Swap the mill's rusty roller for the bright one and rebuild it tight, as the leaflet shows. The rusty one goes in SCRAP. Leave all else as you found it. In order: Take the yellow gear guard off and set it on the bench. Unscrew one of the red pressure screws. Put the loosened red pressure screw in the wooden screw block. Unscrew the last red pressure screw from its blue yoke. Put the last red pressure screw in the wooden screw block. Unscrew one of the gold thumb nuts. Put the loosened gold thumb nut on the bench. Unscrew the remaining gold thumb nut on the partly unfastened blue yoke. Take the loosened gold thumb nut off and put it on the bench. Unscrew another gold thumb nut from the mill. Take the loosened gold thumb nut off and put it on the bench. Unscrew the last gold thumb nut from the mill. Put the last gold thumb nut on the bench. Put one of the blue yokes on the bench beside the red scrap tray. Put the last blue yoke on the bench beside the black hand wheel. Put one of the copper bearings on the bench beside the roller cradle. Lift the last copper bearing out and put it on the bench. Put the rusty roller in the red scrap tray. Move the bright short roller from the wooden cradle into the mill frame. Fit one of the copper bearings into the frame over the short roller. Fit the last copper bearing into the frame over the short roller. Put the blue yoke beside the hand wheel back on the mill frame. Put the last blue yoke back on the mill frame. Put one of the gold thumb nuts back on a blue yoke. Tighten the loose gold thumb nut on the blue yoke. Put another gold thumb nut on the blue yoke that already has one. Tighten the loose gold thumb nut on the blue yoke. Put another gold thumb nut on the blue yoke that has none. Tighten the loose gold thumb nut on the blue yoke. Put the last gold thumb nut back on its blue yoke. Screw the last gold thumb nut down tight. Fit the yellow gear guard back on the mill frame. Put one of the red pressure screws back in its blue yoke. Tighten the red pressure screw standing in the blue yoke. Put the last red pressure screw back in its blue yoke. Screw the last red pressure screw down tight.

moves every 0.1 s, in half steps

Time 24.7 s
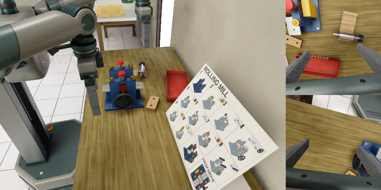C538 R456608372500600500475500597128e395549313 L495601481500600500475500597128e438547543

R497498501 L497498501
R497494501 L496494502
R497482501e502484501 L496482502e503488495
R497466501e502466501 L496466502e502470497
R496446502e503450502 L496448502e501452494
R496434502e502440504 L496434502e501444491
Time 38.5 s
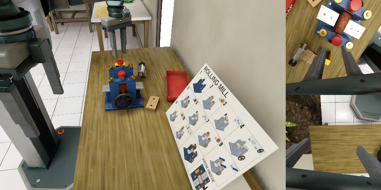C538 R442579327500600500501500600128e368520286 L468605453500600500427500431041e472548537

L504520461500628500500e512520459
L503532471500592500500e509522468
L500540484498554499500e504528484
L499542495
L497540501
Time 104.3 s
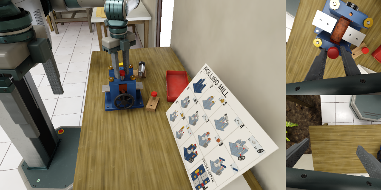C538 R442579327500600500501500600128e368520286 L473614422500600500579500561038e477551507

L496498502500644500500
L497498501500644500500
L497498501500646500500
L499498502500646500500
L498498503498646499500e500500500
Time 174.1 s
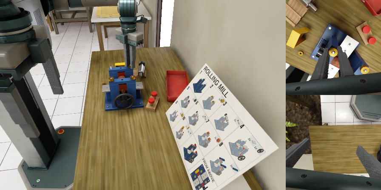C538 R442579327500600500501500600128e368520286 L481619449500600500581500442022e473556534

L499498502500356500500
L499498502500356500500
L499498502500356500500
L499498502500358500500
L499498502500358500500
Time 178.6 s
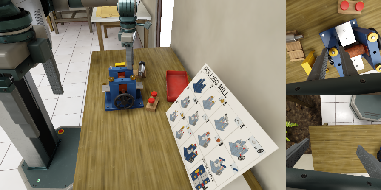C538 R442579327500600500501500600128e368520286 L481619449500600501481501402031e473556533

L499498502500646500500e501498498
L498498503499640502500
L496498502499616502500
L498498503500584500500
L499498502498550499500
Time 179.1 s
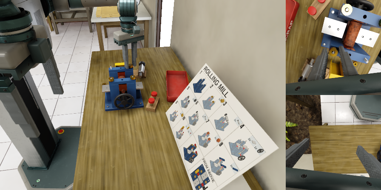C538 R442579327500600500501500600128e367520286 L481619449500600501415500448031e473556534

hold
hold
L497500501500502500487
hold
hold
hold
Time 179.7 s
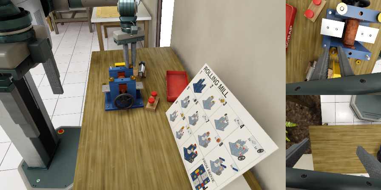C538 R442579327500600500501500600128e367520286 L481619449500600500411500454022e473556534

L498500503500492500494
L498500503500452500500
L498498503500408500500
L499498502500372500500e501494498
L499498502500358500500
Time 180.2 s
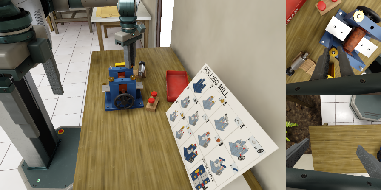C538 R442579327500600500501500600128e367520286 L481619449500600500436500423022e473556534

L499498502500354500500
L499498502500352500500
L499498502500352500500
L497498501500352500500
L497498501500352500500
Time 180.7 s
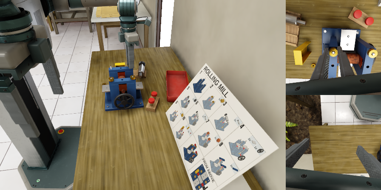C538 R442579327500600500501500600128e368520286 L481618449500600500543500410022e473556534

L497498501500352500500e501494498
L497498501500352500500
L497498501500352500500
L499498502500352500500
L499498502500352500500
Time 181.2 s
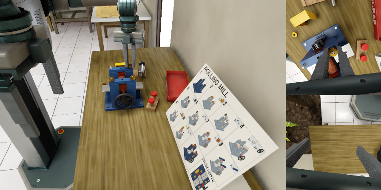C538 R442579327500600500501500600128e368520286 L481618449500600500598500482022e473555534

L499498502500352500500
L499498502500352500500e501498498
L499498502500352500500
L499498502500352500500
L499498502500352500500
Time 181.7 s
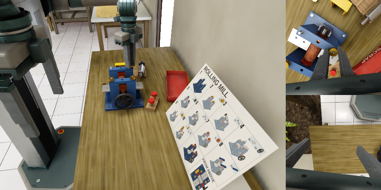C538 R442579327500600500501500600128e368520286 L481618449500600500557500582022e473555534

L499498502500352500500e501496498
L499498502500352500500
L499498502500350500500
L499498502500350500500
L499498502500352500500
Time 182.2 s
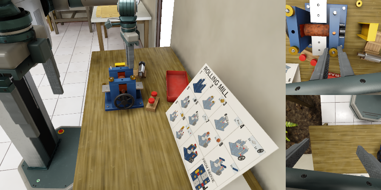C538 R442579327500600500501500600128e368520286 L481618449500600500467500594022e473555534

L499498502500352500500e502498497
L499498502500360500500
L499500502500398500500
hold
L499500502500478500500
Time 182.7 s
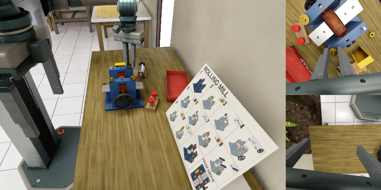C538 R442579327500600500501500600128e368520286 L481618449500600500407500538022e473555534

L499500502500494500500
hold
hold
L499500502500546500510
L499500502500592500509
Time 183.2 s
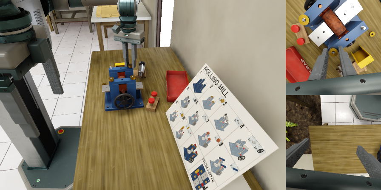C538 R442579327500600500501500600128e368520286 L481618449500600500411500545032e473555534

L499500502500630500500e502500497
L496498502500642500500
L496496502500644500500
L496496502500646500500
L498498503500646500500
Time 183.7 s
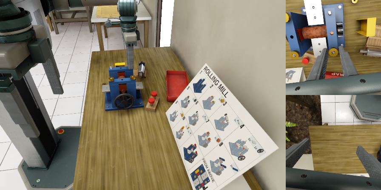C538 R442579327500600500501500600128e368520286 L481618449500600500489500599031e473555534

L499500502500646500500e501500498
L499500502500646500500
L497498501500646500500
L496498502500646500500
L496498502500646500500
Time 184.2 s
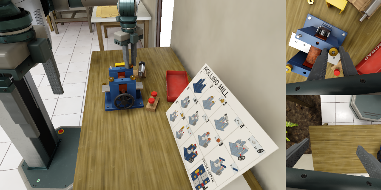C538 R442579327500600500501500600128e368520286 L481618449500600500580500560031e473555534

L498498503500646500500
L499498502500646500500e501498498
L499498502500644500500
L497498501498644499500
L497498501498646499500
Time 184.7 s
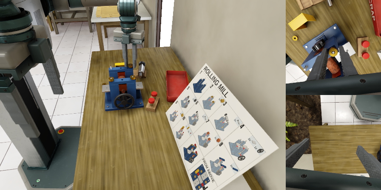C538 R442579327500600500501500600128e368520286 L481618449500600500593500463031e473556534

L499498502500646500500
L498498503500646500500e501496498
L499498502500646500500
L499498502500646500500
L499498502500646500500
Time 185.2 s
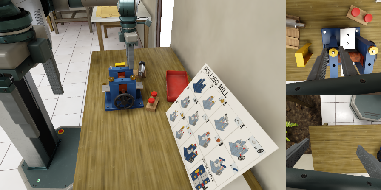C538 R442579327500600500501500600128e368520286 L481618449500600500516500401031e473556534

L496498502500646500500
L496498502498646499500
L496498502498646499500e500498500
L499498502500640500500
L499498502500616500500
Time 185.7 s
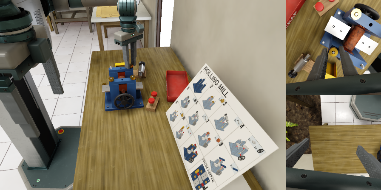C538 R442579327500600500501500600128e367520286 L481618449500600500431500428031e473556534

L499498502500584500500
L499500502500548500500
L498500503500524500500
hold
L496498502500502500487
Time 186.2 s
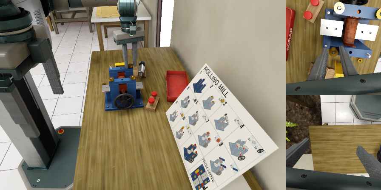C538 R442579327500600500501500600128e367520286 L481618449500600500409500459031e473556534

hold
hold
hold
L499498502500492500500
L499498502500454500494
L499498502500408500500
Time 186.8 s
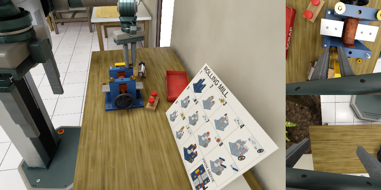C538 R442579327500600500501500600128e367520286 L481618449500600500411500454022e473556534

L499498502500372500500
L499498502500358500500
L499498502500354500500e501494498
L499498502500352500500
L499498502501352498500
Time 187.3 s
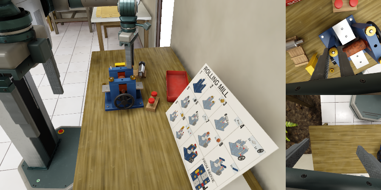C538 R442579327500600500501500600128e368520286 L481618449499600500476500403022e473556534

L499498502501352498500
L499498502501352498500
L499498502500352500500
L499498502500352500500
L499498502500352500500e501494498
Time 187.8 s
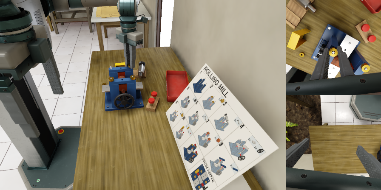C538 R442579327500600500501500600128e368520286 L481618449500600500572500430022e473556534

L499498502500352500500
L499498502500352500500
L499498502500352500500
L499498502500352500500
L499498502500352500500
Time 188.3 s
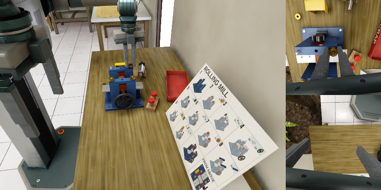C538 R442579327500600500501500600128e368520286 L481618449500600500593500537022e473556534

L499498502500352500500e502496497
L499498502500352500500
L499498502500352500500
L499498502500352500500
L499498502500352500500
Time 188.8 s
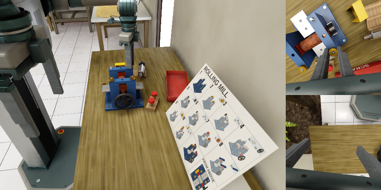C538 R442579327500600500501500600128e368520286 L481618449500600500525500597022e473555534

L499498502500352500500e500492496
L499498502500352500500
L499498502500352500500
L499498502500358500500
L499498502500398500500
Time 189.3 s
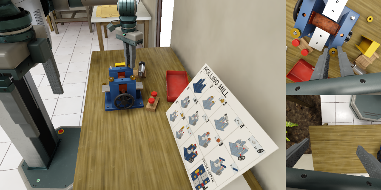C538 R442579327500600500501500600128e368520286 L481618449500600500422500563022e473554534

L497498501500442500500
hold
hold
hold
hold
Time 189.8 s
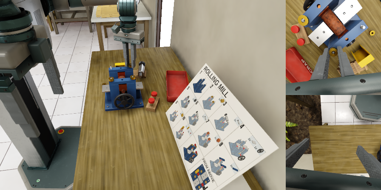C538 R442579327500600500501500600128e368520286 L481618449500600500409500541022e473554534

L499498502500546500510
L499498502500592500509
L498498503500630500500
L498498503500642500500e500502500
L496498502500644500500
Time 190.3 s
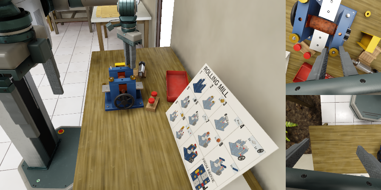C538 R442579327500600500501500600128e368520286 L481618449500600500447500585031e473555534

L497498501500646500500
L497498501500646500500
L499498502500646500500e501500498
L498498503500646500500
L498498503500646500500
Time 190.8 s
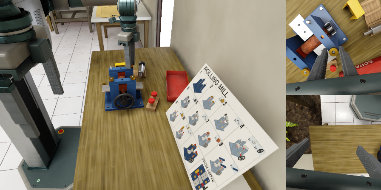C538 R442579327500600500501500600128e368520286 L481618449500600500536500593031e473555534

L498498503500646500500
L497498501500646500500
L497500501500646500500e502498497
L497500501500646500500
L499498502500644500500
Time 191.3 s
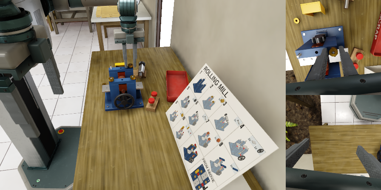C538 R442579327500600500501500600128e368520286 L481618449500600500599500517031e473555534

L499498502500644500500
L499498502498646499500
L498498503498646499500
L498498503498646499500e500500500
L498498503500646500500
